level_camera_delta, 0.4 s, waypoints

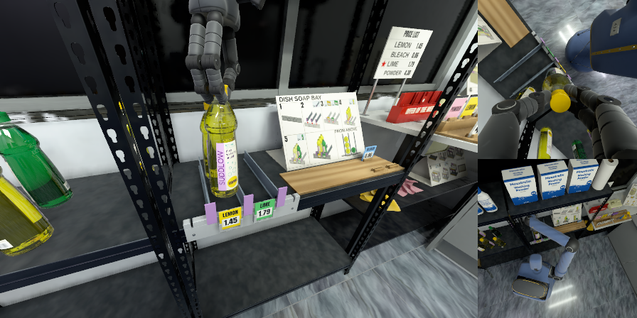R -38 37 353, -1 100 -8, -39 -7 -92, 19, tips 0 -21 176, 15 20 177, -15 22 177. Base. Head 14 29. Camera 350, 0 48 88, 100 0 0

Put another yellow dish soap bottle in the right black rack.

R477510572500511500485t500520492i500485495m500481492 B500500500
